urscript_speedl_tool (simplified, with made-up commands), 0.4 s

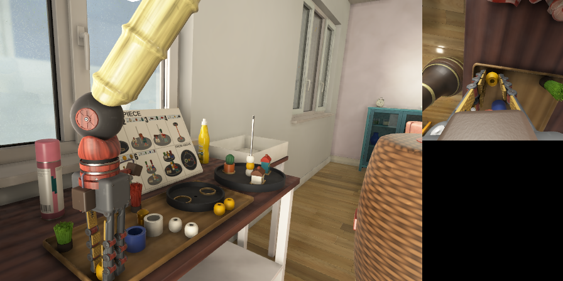R -186 327 429, 0 100 0, -90 0 43, 31. Base. Camera 361, 1 19 98, 100 -4 0

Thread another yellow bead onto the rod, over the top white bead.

speedl(in_tool([-0.017, -0.002, -0.103, 0.01, 0.00, 0.04]), a=5)
rq_move(199)
set_base([0.000, 0.000, 0.000])
